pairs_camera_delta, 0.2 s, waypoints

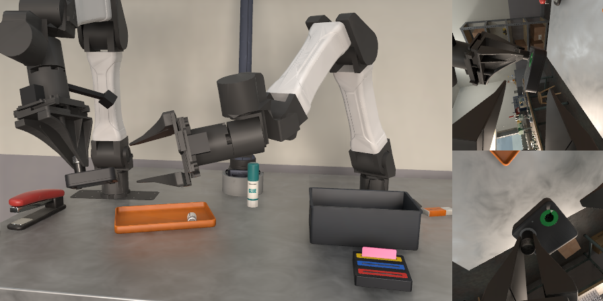R -241 17 753, 20 97 -12, 91 -23 -34, 17. L -138 18 736, -98 21 -5, 21 97 -8, 58. Camera 309, 0 -98 -19

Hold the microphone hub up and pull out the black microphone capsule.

R: grip=-10
